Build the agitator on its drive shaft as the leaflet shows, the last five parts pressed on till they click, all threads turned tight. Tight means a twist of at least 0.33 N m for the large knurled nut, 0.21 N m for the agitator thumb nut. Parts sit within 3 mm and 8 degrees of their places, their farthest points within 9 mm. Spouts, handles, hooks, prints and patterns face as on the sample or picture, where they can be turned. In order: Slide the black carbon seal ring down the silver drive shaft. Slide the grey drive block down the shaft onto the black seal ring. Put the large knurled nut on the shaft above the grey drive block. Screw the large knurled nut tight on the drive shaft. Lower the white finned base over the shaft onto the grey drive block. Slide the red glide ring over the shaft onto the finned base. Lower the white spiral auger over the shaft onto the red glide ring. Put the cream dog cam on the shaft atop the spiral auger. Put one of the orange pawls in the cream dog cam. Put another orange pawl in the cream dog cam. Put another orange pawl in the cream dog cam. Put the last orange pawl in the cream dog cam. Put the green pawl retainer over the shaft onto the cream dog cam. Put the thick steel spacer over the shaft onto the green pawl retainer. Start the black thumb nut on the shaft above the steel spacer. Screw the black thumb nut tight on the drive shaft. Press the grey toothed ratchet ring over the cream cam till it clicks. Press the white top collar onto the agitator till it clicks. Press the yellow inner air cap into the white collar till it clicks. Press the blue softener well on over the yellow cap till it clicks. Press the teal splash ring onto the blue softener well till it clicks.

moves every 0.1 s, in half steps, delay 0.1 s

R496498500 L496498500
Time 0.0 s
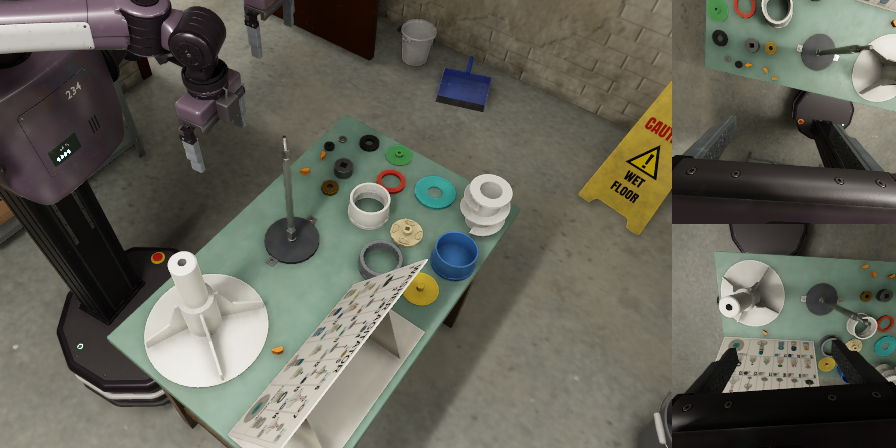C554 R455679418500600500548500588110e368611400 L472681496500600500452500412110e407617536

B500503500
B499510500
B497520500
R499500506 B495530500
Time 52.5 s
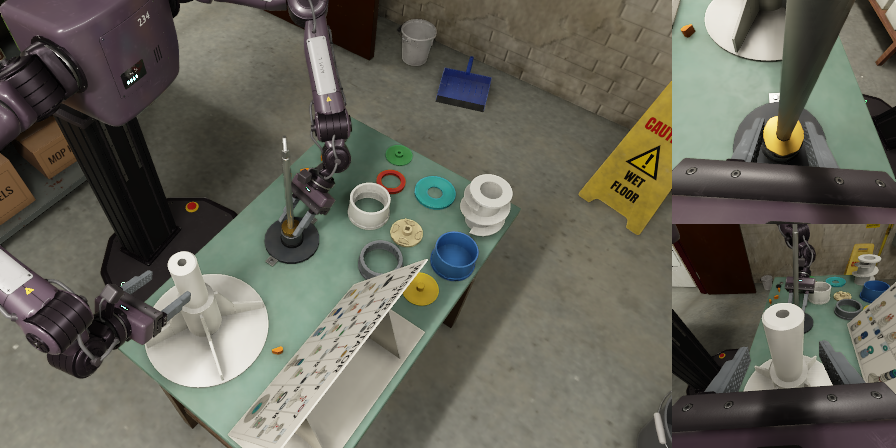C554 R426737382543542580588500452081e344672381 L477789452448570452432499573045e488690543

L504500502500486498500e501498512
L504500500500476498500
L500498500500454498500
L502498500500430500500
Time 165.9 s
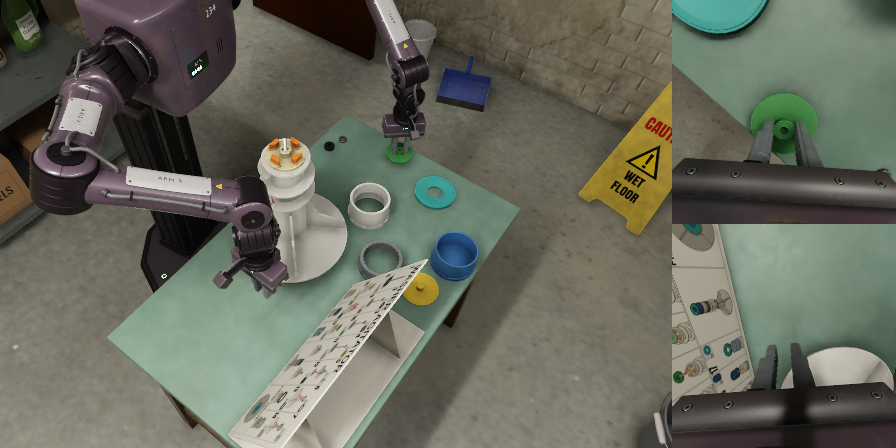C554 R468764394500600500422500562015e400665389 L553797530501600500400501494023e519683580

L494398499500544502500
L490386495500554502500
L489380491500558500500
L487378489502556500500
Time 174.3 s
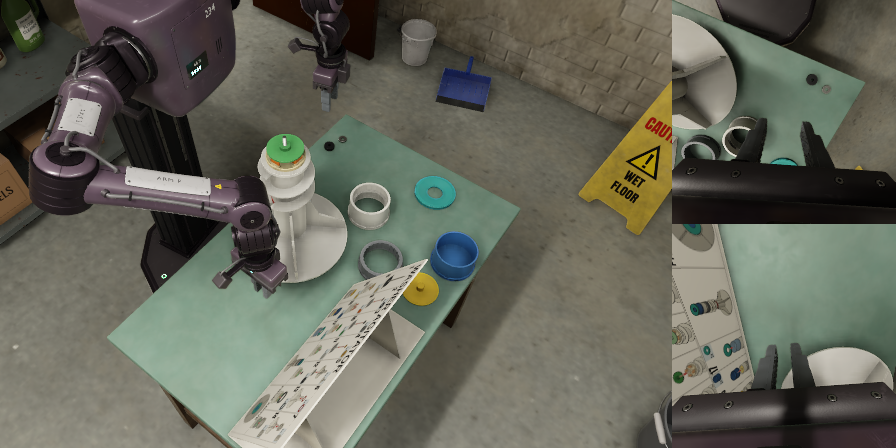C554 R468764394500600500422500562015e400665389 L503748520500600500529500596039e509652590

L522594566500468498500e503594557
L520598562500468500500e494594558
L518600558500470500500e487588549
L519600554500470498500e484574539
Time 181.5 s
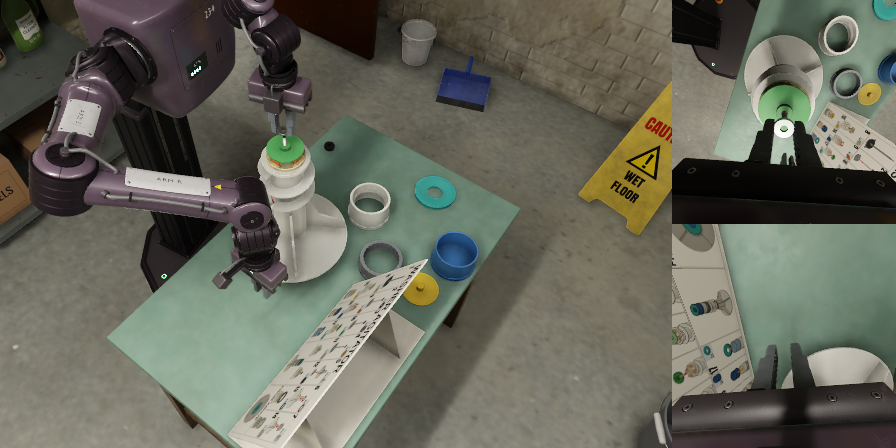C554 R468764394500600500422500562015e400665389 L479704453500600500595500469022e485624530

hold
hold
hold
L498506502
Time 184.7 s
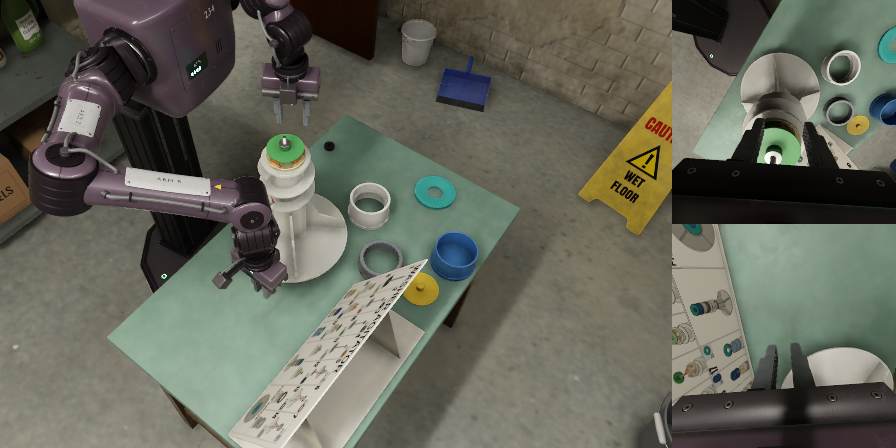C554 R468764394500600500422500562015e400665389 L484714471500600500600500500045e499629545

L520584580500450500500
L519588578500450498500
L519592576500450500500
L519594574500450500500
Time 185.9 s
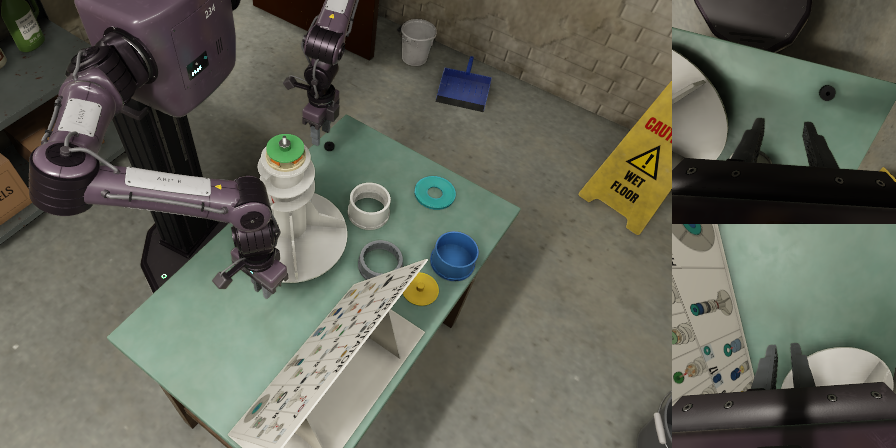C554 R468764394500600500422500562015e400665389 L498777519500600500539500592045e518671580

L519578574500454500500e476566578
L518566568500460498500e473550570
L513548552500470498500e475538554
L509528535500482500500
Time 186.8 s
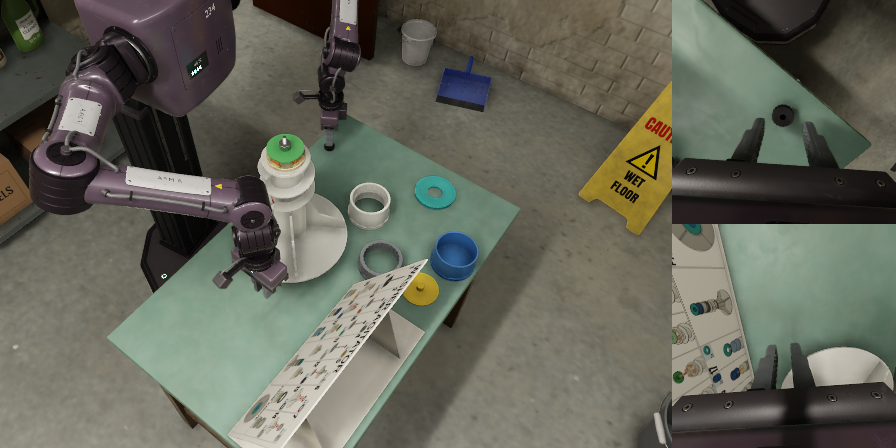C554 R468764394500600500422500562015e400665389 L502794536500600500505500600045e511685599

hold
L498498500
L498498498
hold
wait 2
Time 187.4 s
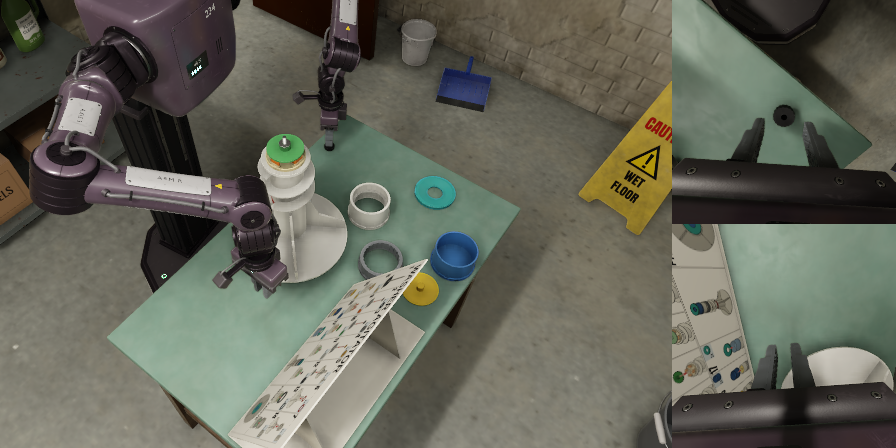C554 R468764394500600500422500562015e400665389 L502794536500600500505500600045e511685598

L498512502
L498524502
L498534502
L500538500
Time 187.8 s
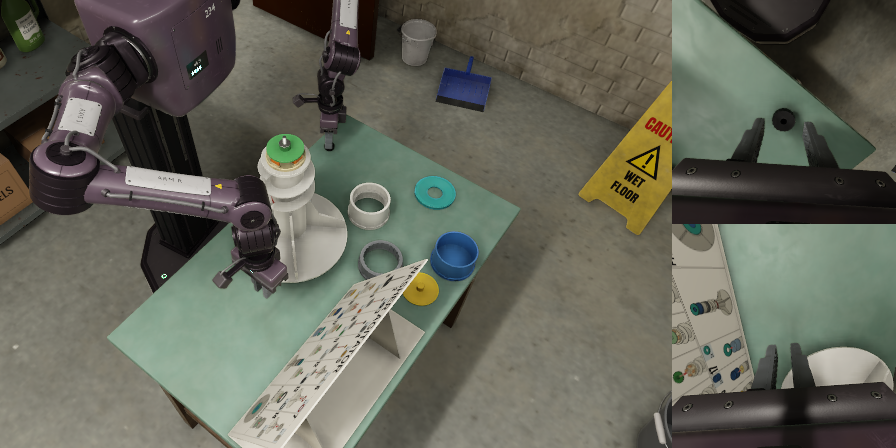C554 R468764394500600500422500562015e400665389 L502799536500600500505500600045e512687597

L498532500e501524492
L498520500498500500477e496522500
L498510502e498510502
Le500502498
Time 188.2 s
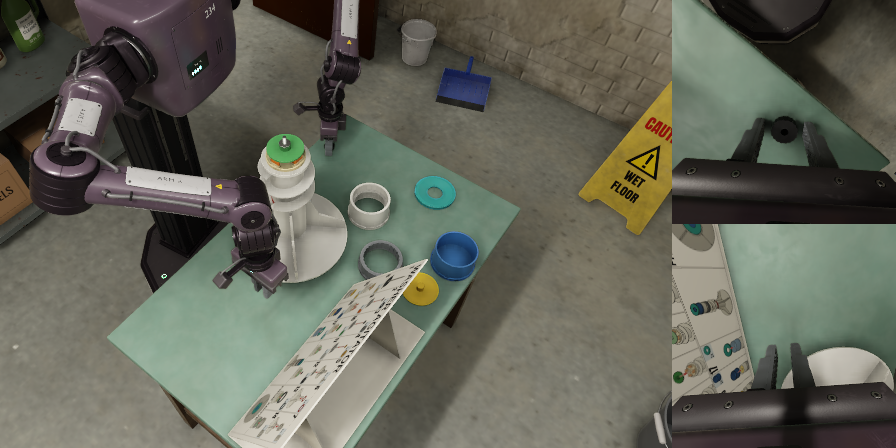C554 R468764394500600500422500562015e400665389 L502804536500600500505500600045e512691596

hold
hold
hold
hold
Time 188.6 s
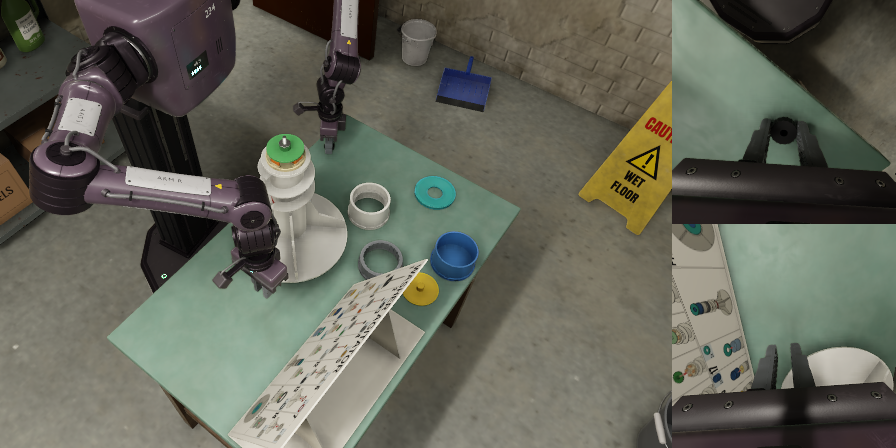C554 R468764394500600500422500562015e400665389 L502804536500600500505500600029e512690596

hold
L500496502
L500486500500500500490
L502472498500496500500
L509452489500484500500
L516432477502470500500
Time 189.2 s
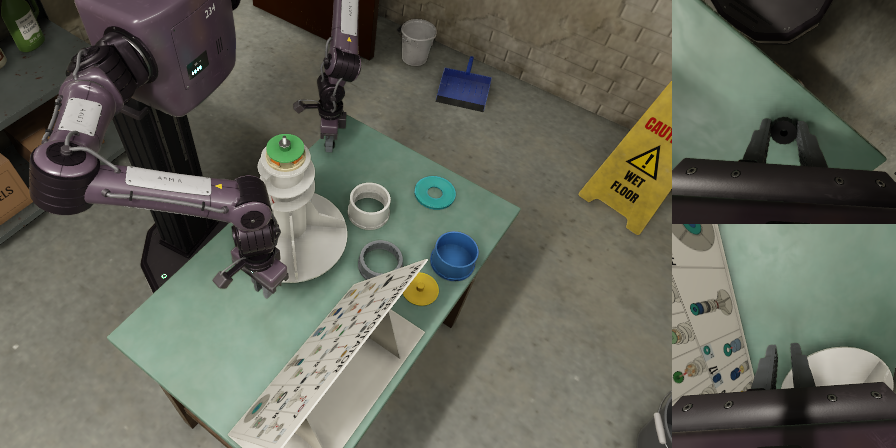C554 R468764394500600500422500562015e400665389 L503800536500600500502500600029e511688598

L519414466502458500500
L518402456500452500500
L515394451500448500500e517462468
Re504500500 L507394448500446500500e523440454
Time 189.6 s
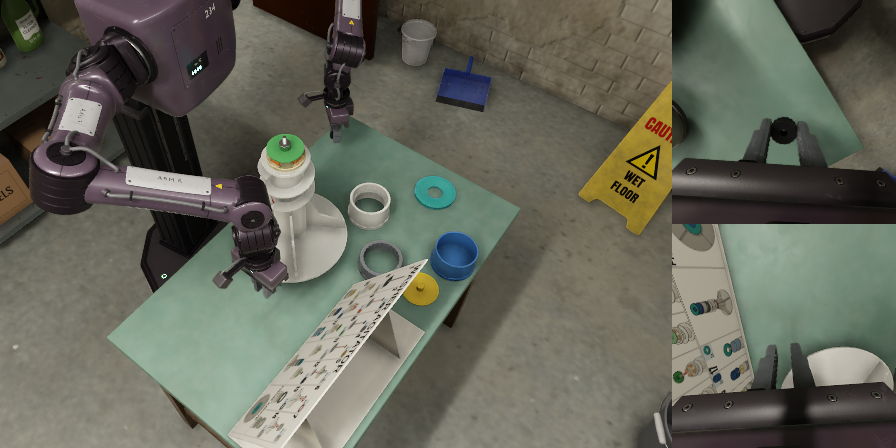C554 R468764394500600500422500562015e400665389 L507780527500600499470501595029e514681594

L499394446500446500500e519418446
L495396443502446500500e512398437
L491398443502446502500e500392436
L488400441500446502500e488398441
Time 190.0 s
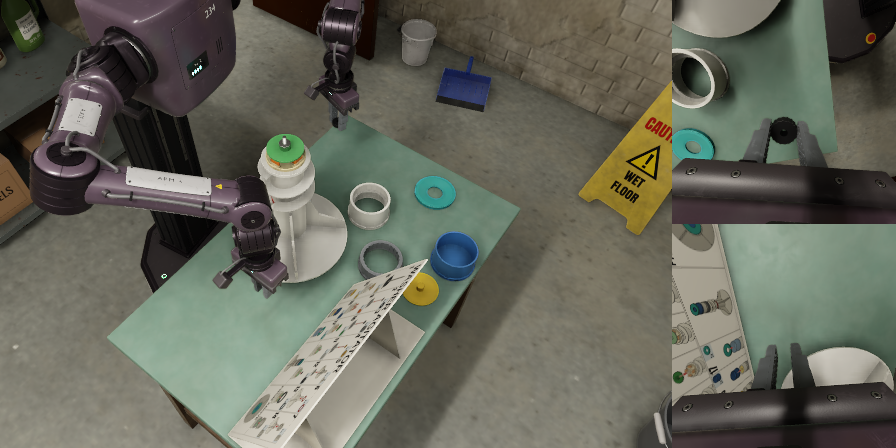C554 R468764394500600500422500562015e400665389 L507757514500600500434500575029e516660581

L484402436500446500500e482408440
L480404436500446500500e478422442
L475406431498446500500e470426441
L471410429498446500500e468436439
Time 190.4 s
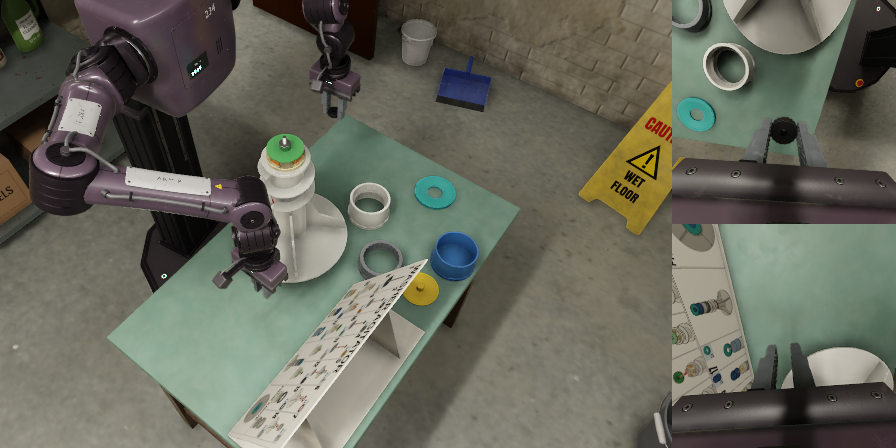C554 R468764394500600500422500562015e400665389 L503735500500600500409500542029e510641569

L467414426500446500500e462440434
L465420424500446502500e460448432
L460426420500446502500e455452427
L456434415498446500500e455462423
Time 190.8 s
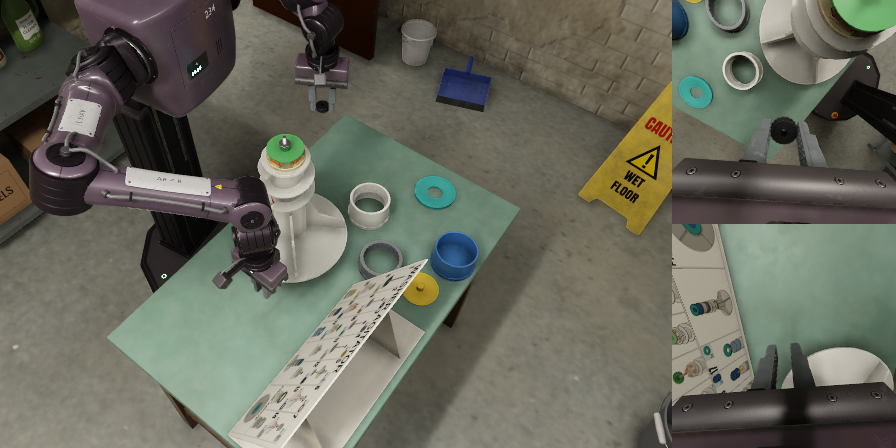C554 R468764394500600500422500562015e400665389 L496716483500600500400500501029e500628554

L450444413498448500500e460478418
L446456412500448500500e450480417
L451472421500454500500e451488423
L458486436498462500500e466502434
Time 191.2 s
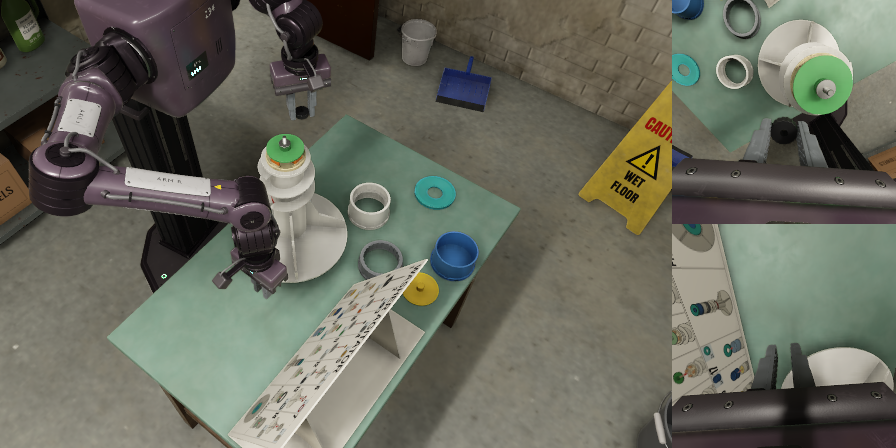C554 R468765394500600500422500562015e400665389 L485705463500600501407501462029e489624536

L470496457498474500500
L482498476498486500500
L493500491498494500500
hold
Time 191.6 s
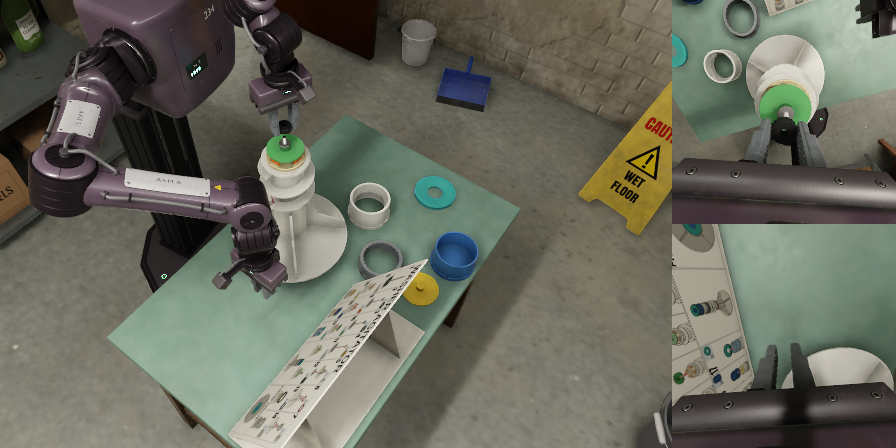C554 R468764394500600500422500562015e400665389 L479704453500600500415500447029e486625530

hold
L498498504
hold
hold
L501498506
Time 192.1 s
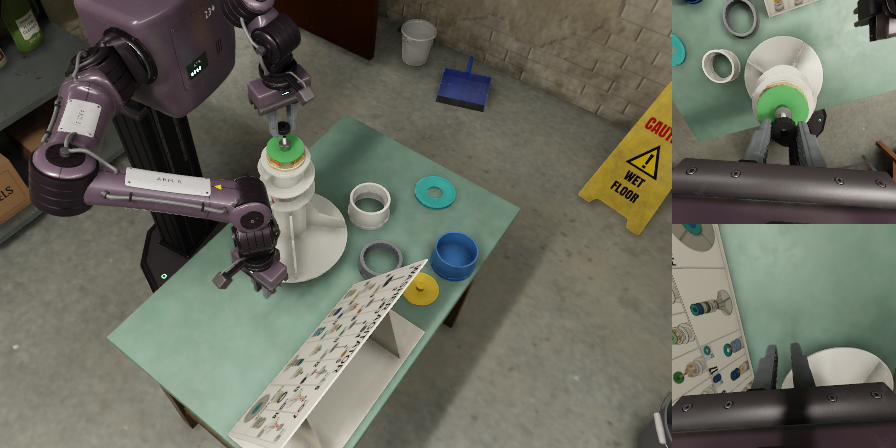C554 R468764394500600500422500562015e400665389 L478704453500600500415500447029e486625530

hold
hold
hold
hold
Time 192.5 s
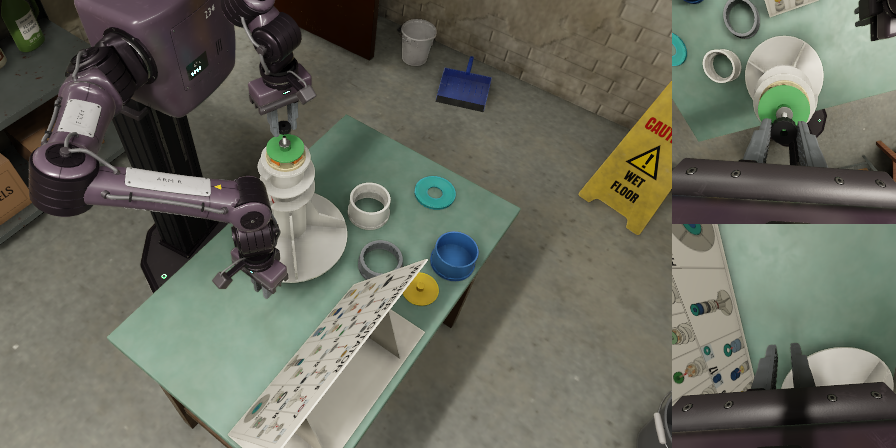C554 R468764394500600500422500562015e400665389 L479704454500600500415500447029e486625530

L500506504
L500514504
L500516504
L498518504
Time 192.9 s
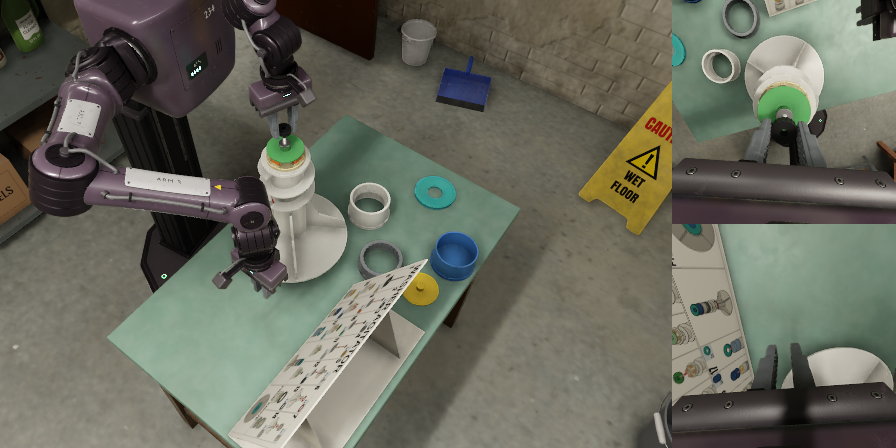C554 R468764394500600500422500562015e400665389 L479706454500600500415500447029e488626530

L498518504
L498518502
L498520504
L498514504
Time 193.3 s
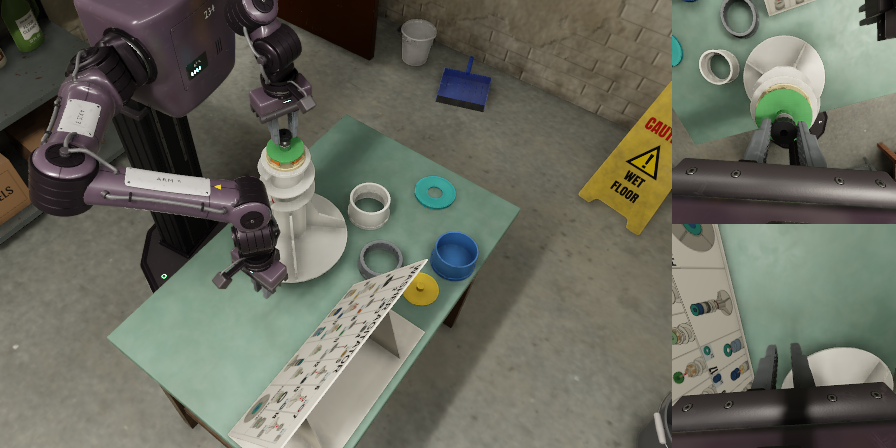C554 R468765394500600500422500562015e400665389 L479711454501600500415500447029e489628529

L498506504
L497500506
L497500506500500502500
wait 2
L497502506
L497502506500504502500
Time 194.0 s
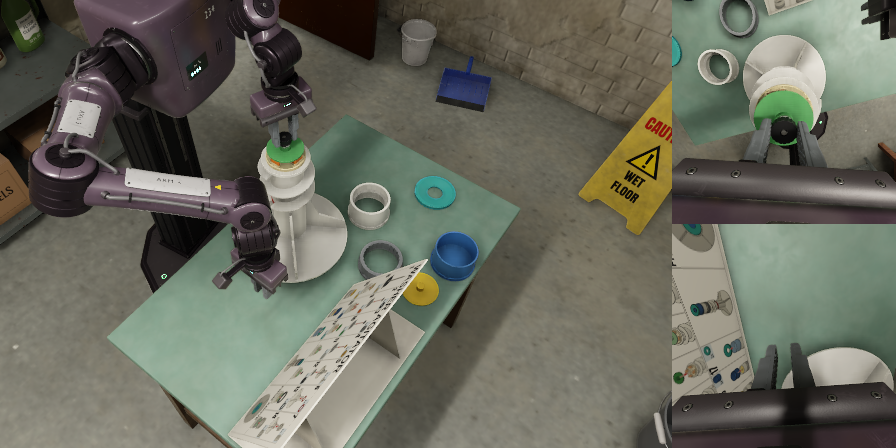C554 R468764394500600500422500562015e400665389 L479711453501600500415500447029e490628529

L497502506500524502500
L497502506500550502500e488490499
L497502506500576500500
L497504506500596500500
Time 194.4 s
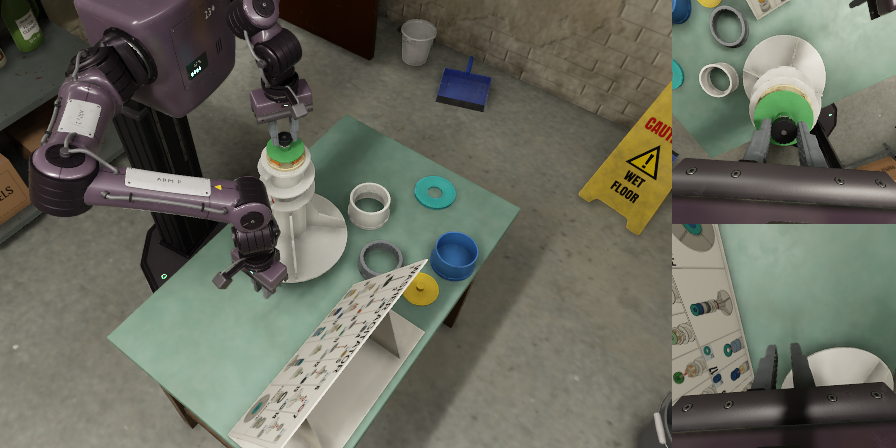C554 R468764394500600500422500562015e400665389 L479711453501600500402500479029e487626529

L497504506502604502500e474480501
L497504506502604500500
L499504506500604500500
L499504506502606500500e470484499
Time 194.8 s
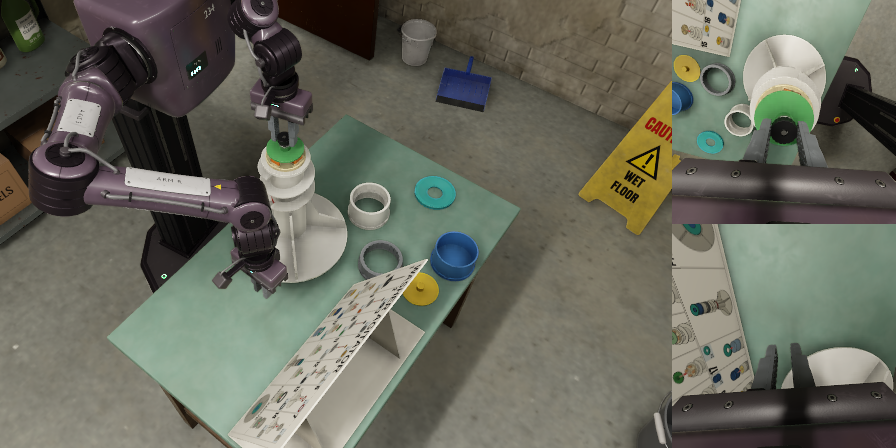C554 R468764394500600500422500562015e400665389 L479711453500600499416500555029e482621531

L499504506502606500500
L499504506500606500500
L499504506500606500500e466484497
L499504506502604500500
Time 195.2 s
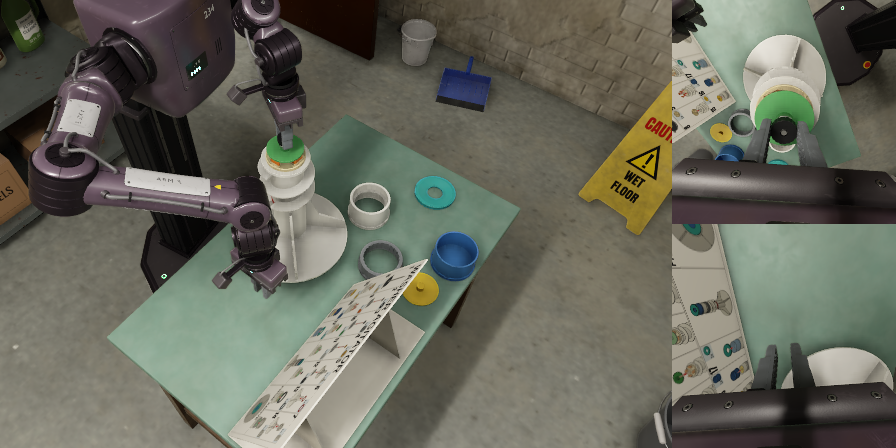C554 R468764394500600500422500562015e400665389 L479711453500600500481500598029e475617532

L499504506500604500500e482494494
L499504506500606500500e497502494
L499504506500606500500e499504492
L499504506500604500500e497502494
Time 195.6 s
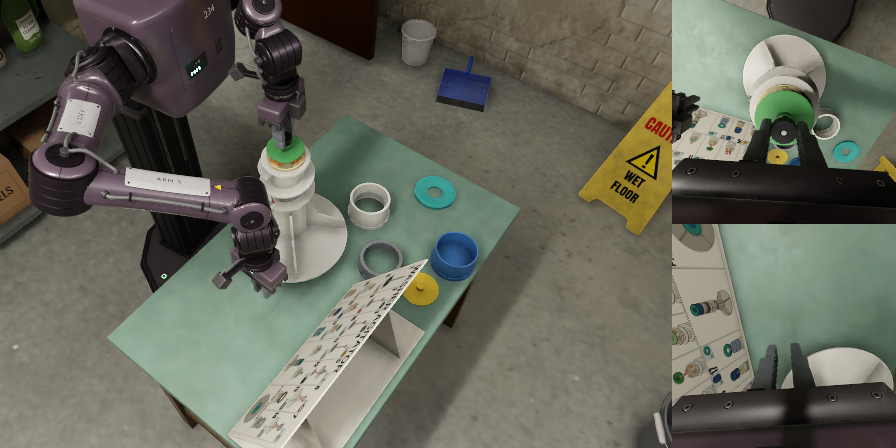C554 R468765394500600500422500562015e400665389 L479711454500600500557500582029e472616532

L500504504500606498500e501502492
L500504504500606500500e503504492
L500504504500606500500e501504494
L500504504500606500500e501504494
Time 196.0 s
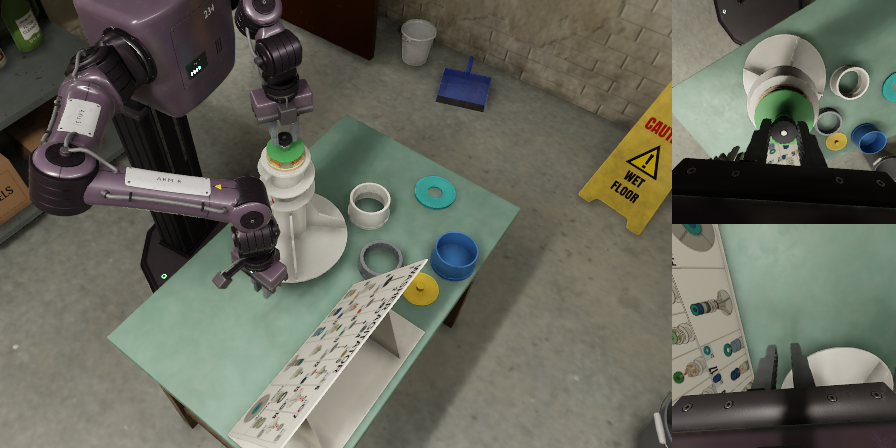C554 R468764394500600500422500562015e400665389 L479711454500600500599500517029e472616532

L500504504500604500500e505504494
L498504504500604500500e501502494
L498504504500606500500e499502494
L498504504500606500500e500504496
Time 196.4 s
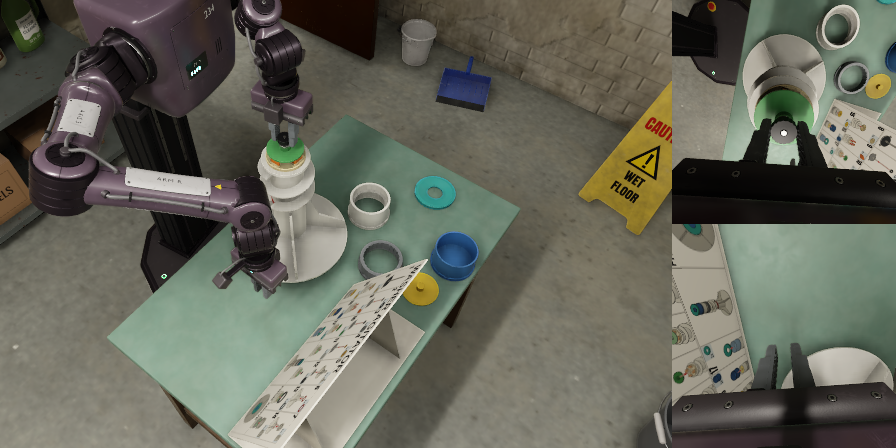C554 R468764394500600500422500562015e400665389 L479711454500600500581500441029e472616532

L498504504500606500500e505504494
L498504504500606500500e505504494
L498504504500606500500e500502496
L497504506500602500500e498502496
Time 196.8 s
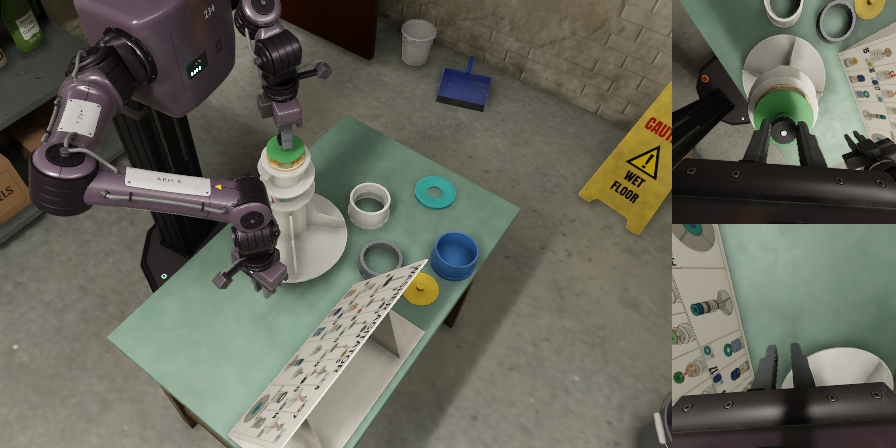C554 R468764394500600500422500562015e400665389 L479711454500600500514500401029e472616532

L497504506500584500500
L497504506500564500500
L497504506500536500500
hold
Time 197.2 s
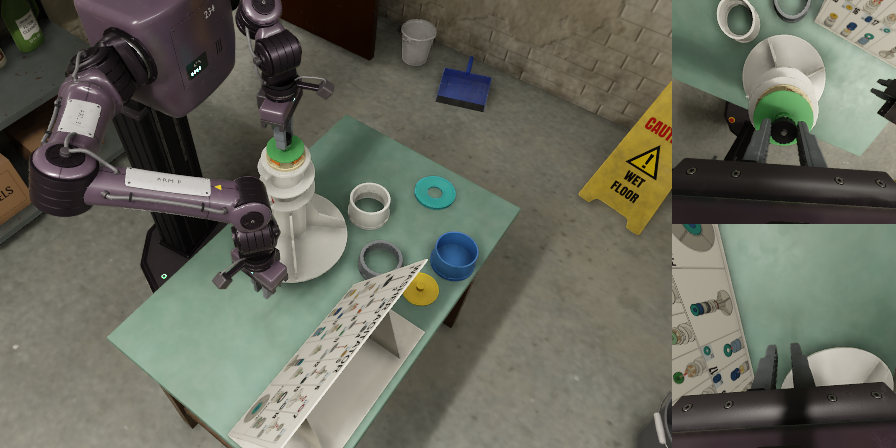C554 R468764394500600500422500562015e400665389 L479712453500600500467500405029e469615532

hold
L497502506500500502510
L498500504500494502508
L498498504500474500500
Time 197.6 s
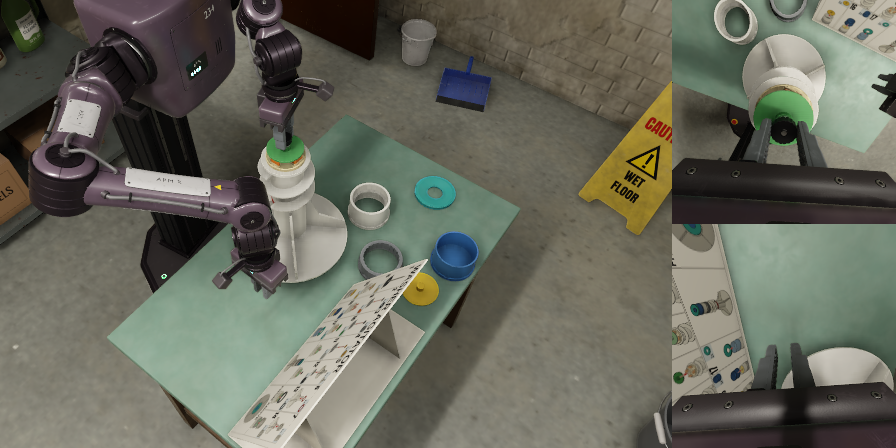C554 R468764394500600500422500562015e400665389 L479712453500600500469500405029e470615532

L498498504500452500500
L500498504500426500500
L500500504500404500500
L500498502498394500500
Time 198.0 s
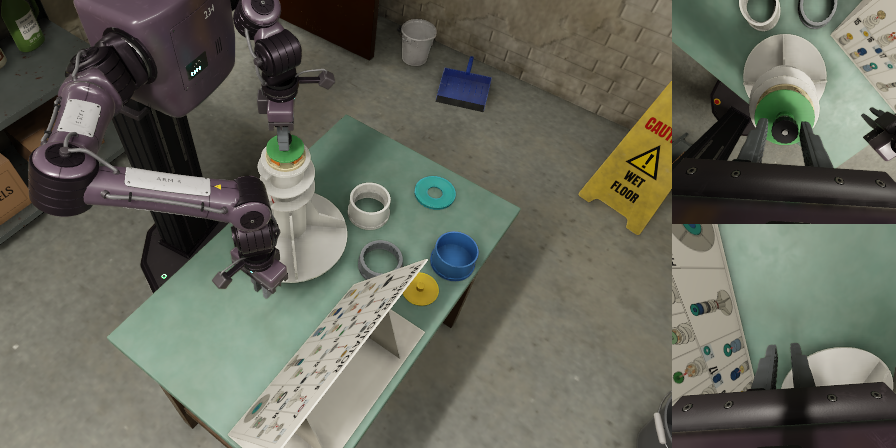C554 R468764394500600500422500562015e400665389 L479712454500600501522501402037e475617532

L500498502498394500500
L500498504500394500500
L498498504500394500500
L498500502500394500500
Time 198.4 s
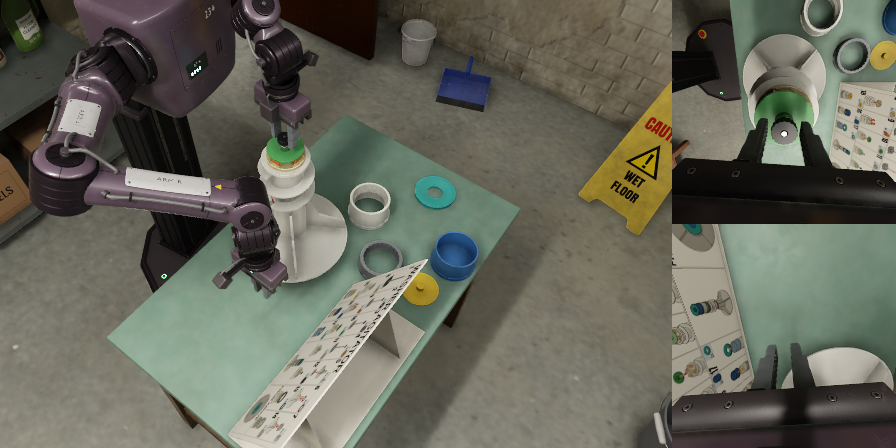C554 R468764394500600500422500562015e400665389 L479711454500600500587500450037e482621531

L498500502500394500500
L498498504500394500500
L500498504500392500500
L500500504500392500500
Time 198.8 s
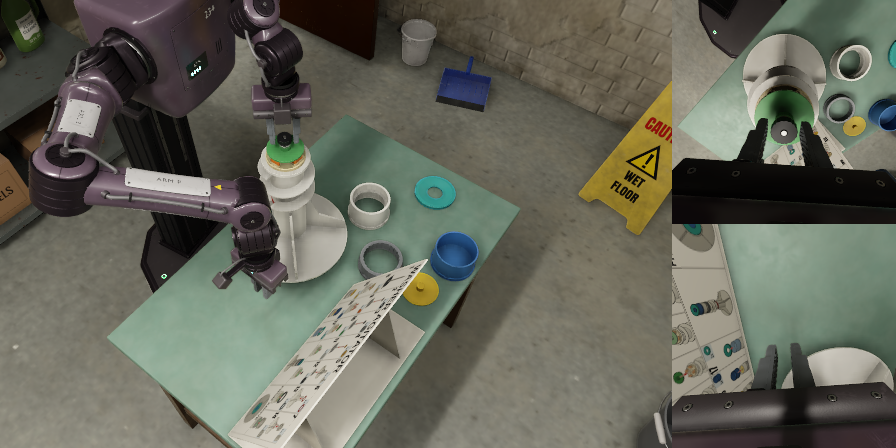C554 R468764394500600500422500562015e400665389 L479711454500600500596501530037e489627530

L498500504502394500500e507512489
L498500502502394500500e499504492
L498498502500394498500e497500494
L498498504500392498500e494498497
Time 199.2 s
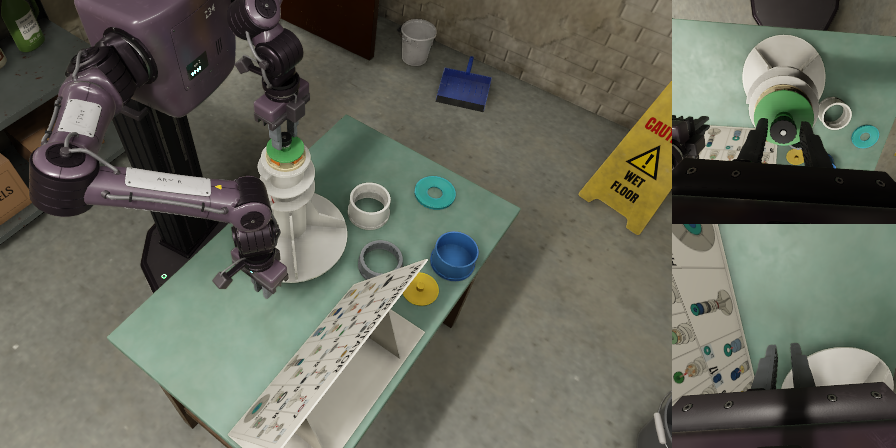C554 R468764394500600500422500562015e400665389 L479712454500600500544500590037e490628528

L500498504500392500500e498502496
L500500504500394500500e498502496
L500500502500394500500e500502496
L498498502500394500500e500502496
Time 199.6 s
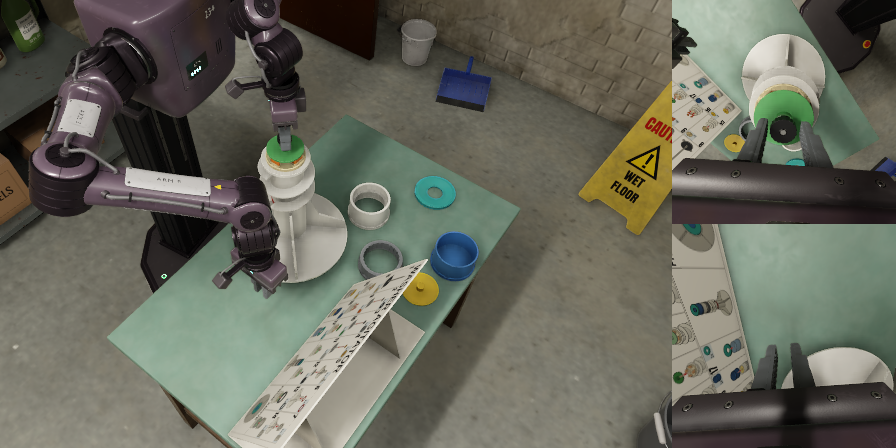C554 R468764394500600500422500562015e400665389 L479712454500600500464500593037e490628529

L498498504500392500500e496498498
L500498504500392500500e498502496
L500500504500392500500e500504496
L500500502500394500500e498502496
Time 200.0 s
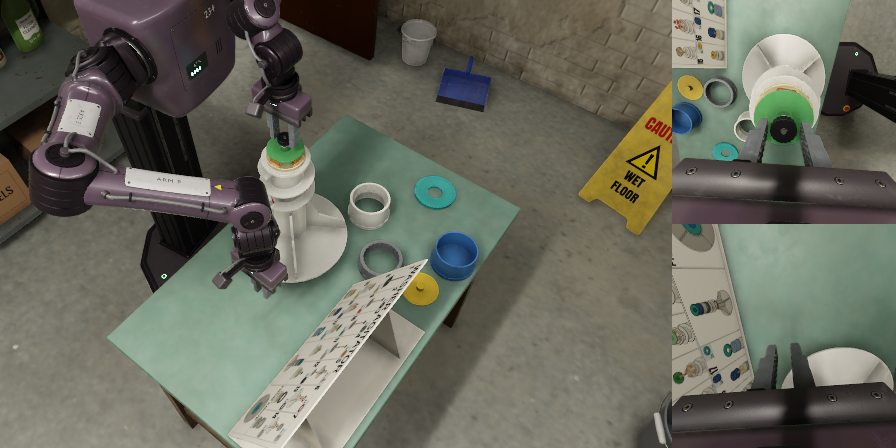C554 R468764394500600500422500562015e400665389 L479712454500600500407500537037e490628529

L500498504500396500485e501504494
L498498504500412500500e500502496
L498500504500436500500e496498496
L500500504500466500500
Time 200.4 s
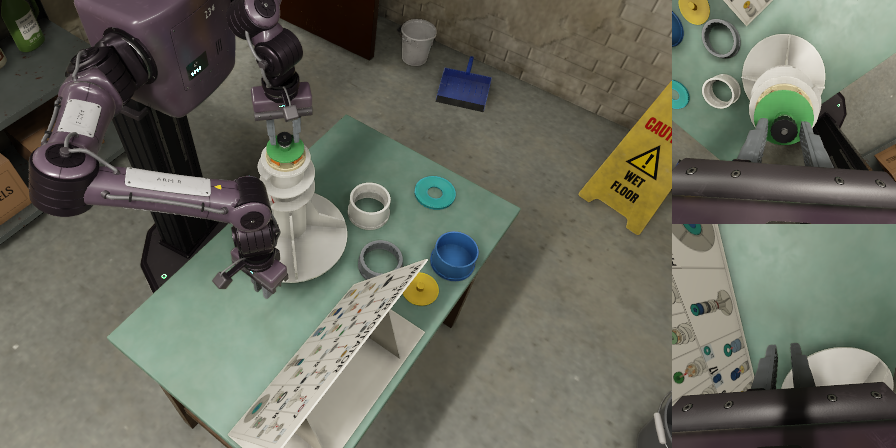C554 R468764394500600500422500562015e400665389 L479711454500600500404500472030e490628529

L500500504500492500500
L500500504500524500500
L500500504500552500500
L500500504500578500490
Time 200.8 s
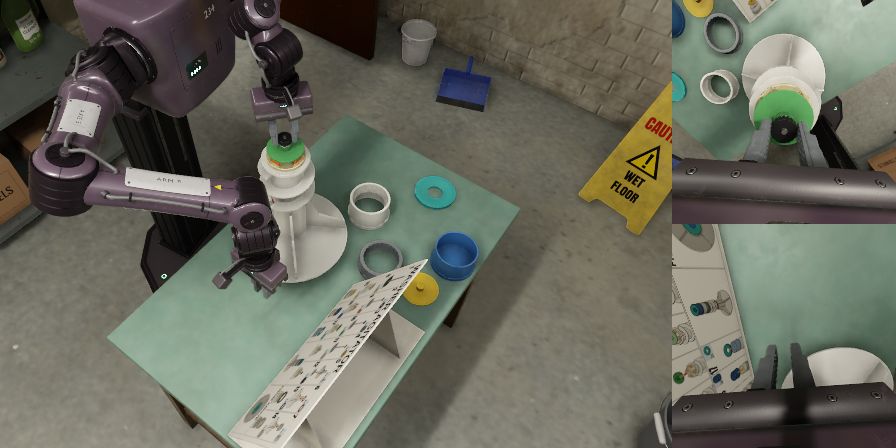C554 R468764394500600500422500562015e400665389 L479711454500600500401500487029e489627529

L500500504500596500500
L500500504500604500500
L498500504500606500500
L498500504500606500500e470480503
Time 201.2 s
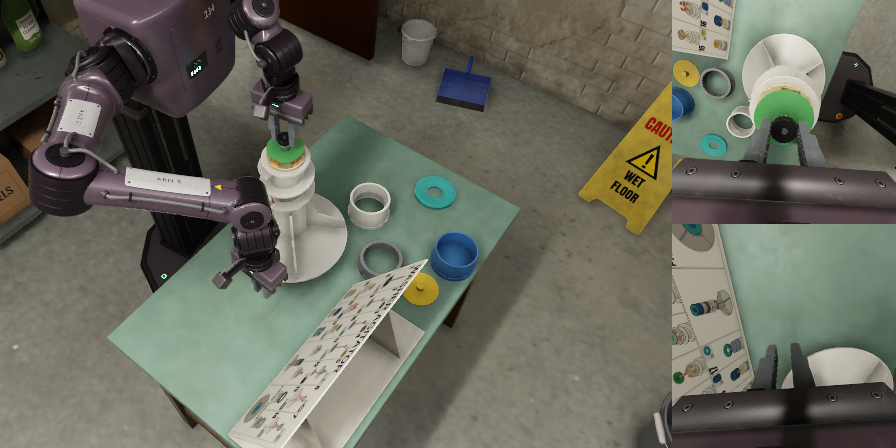C554 R468764394500600500422500562015e400665389 L479711454500600500420500560029e484623530

L498500504500606500500
L498500504500608500500
L498500504500608500500e470482501
L498500504500606500500
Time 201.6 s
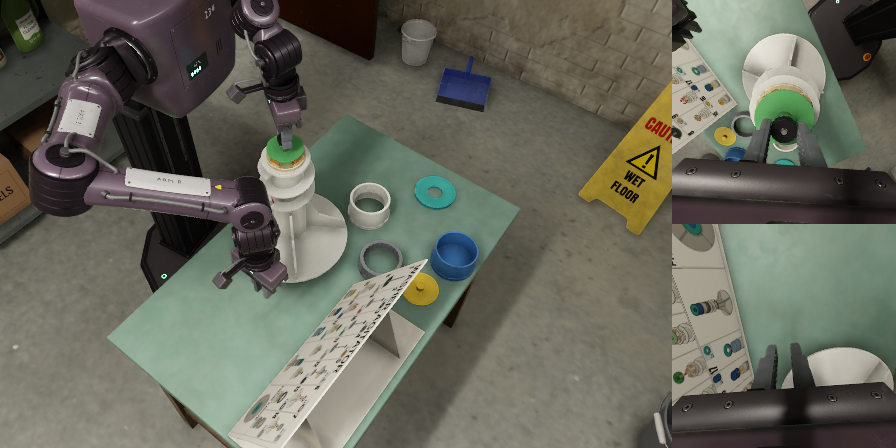C554 R468764394500600500422500562015e400665389 L479711454500600500489500599029e477619531

L498500504500606500500
L498500504500606500500
L497500506500606500500e486496497
L497500506500606500500e500502496
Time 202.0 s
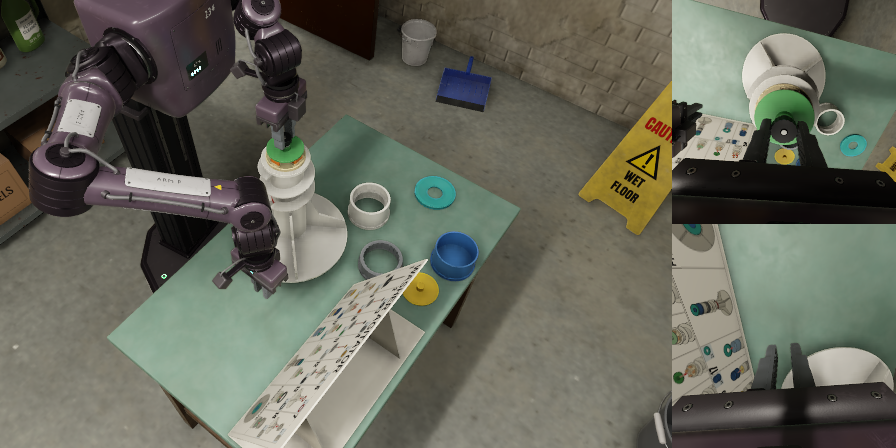C554 R468765394500600500422500562015e400665389 L479712453500600500565500576029e472616532

L497500506500606500500e503502494
L497500506500606500500e499502494
L499500506500606500500e499504494
L499500506500606500500e501504494
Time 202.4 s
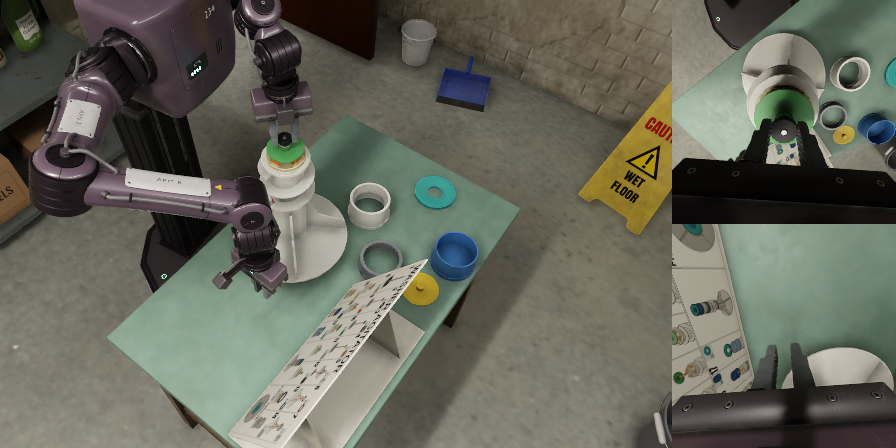C554 R468765394500600500422500562015e400665389 L479712453500600500600500505029e472616532

L499500506500606500500e503504492
L499500506500606500500e505504492
L499500506500606500500e503504492
L499500506500606500500e503504492
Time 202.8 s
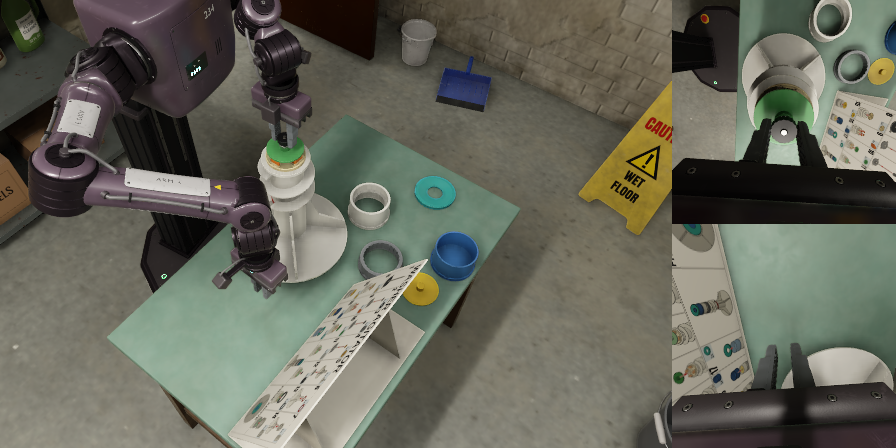C554 R468764394500600500422500562015e400665389 L479712453500600500571500430029e472616532

L499500506500604500500e499504492
L499500506500604500500e497502492
L500500504500606500500e499504492
L500500504500606500500
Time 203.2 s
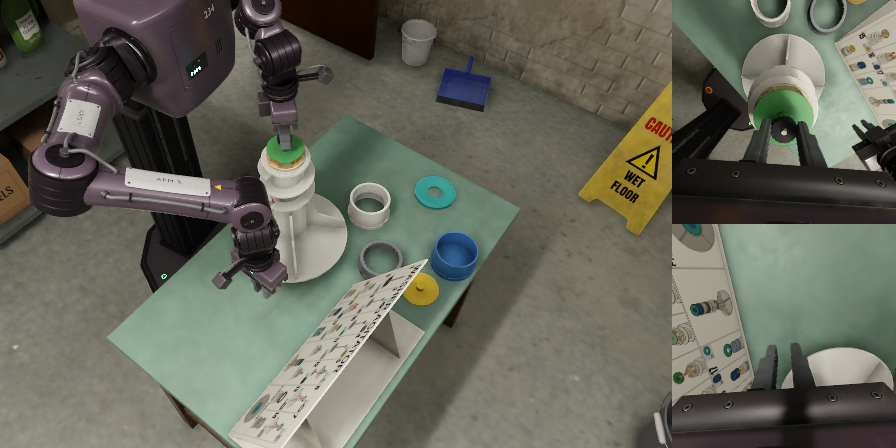C554 R468764394500600500422500562015e400665389 L479712454500600500499500400029e472615532

L500500504500602500500
L500500504500586500500
L500500504500564500500
L500500504500534500500
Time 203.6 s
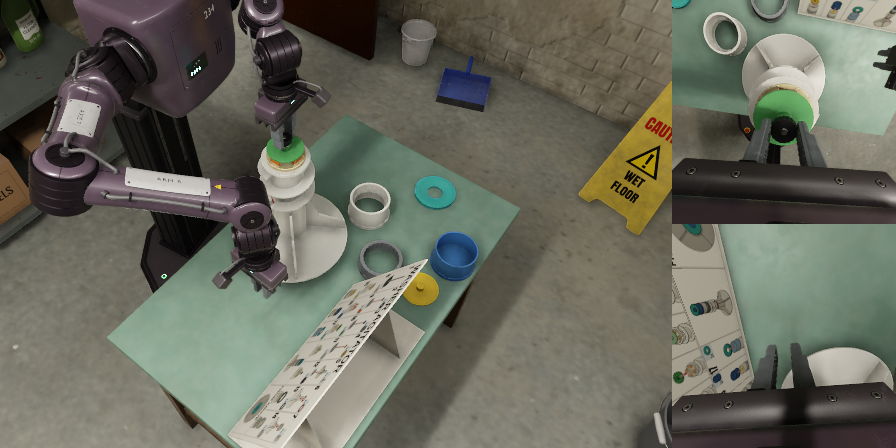C554 R468764394500600500422500562015e400665389 L479712454500600500438500422029e466614532

hold
L500500504500502500500
hold
hold
L500500504500496500510
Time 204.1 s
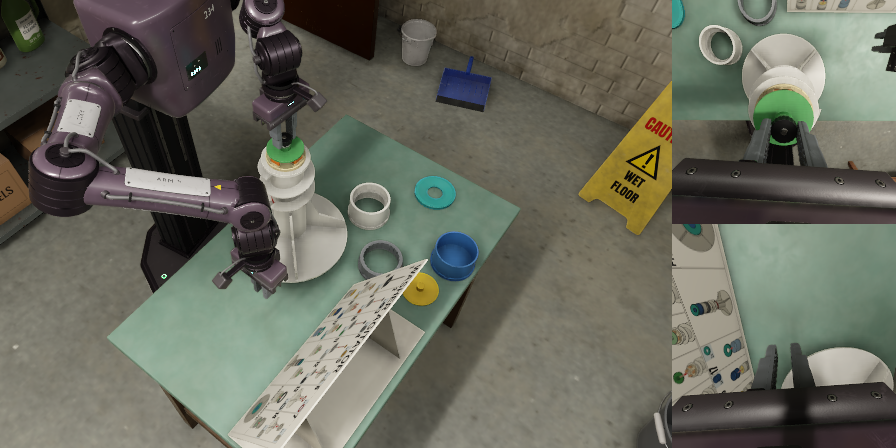C554 R468764394500600500422500562015e400665389 L479712454500600500434500425029e466614532

L500500504500490500508
L500500504500474500500
L500500504500454500500
L500500504500426500500
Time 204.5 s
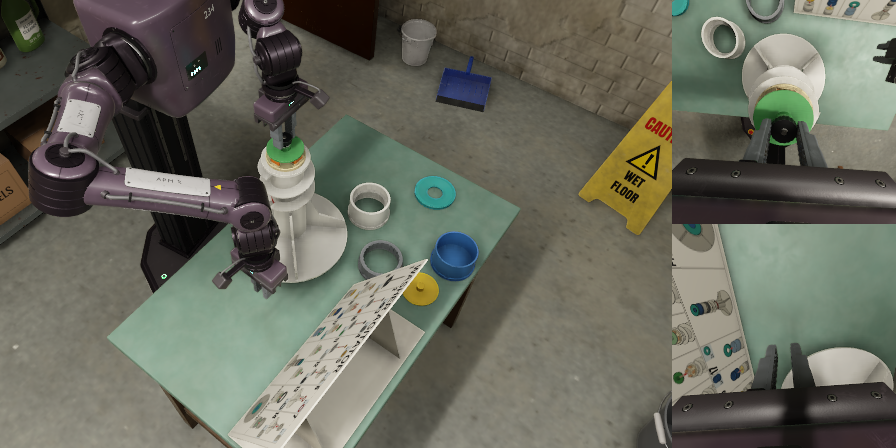C554 R468764394500600500422500562015e400665389 L479712454500600500451500413037e468614532

L500498502500406500500
L500498502500398500500
L498498502500394500500
L498498502500394500500
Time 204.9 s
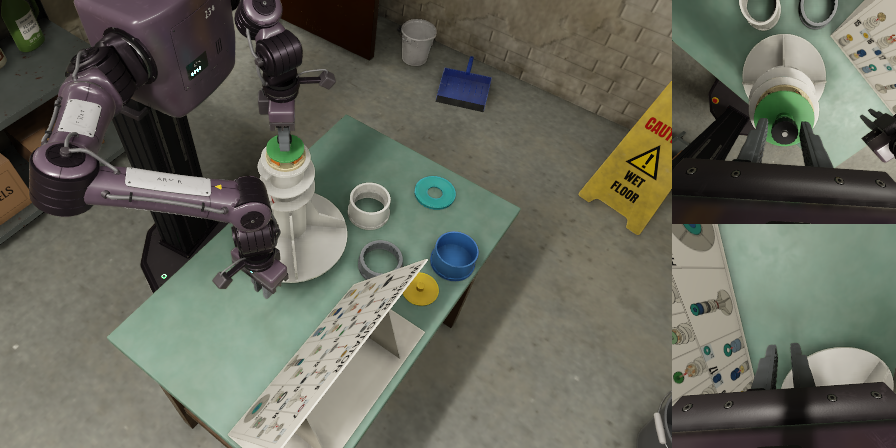C554 R468764394500600500422500562015e400665389 L479712454500600500525500403037e475617532

L498498504500396500500
L498500504500396500500
L500498504500396500500
L500498502500396498500
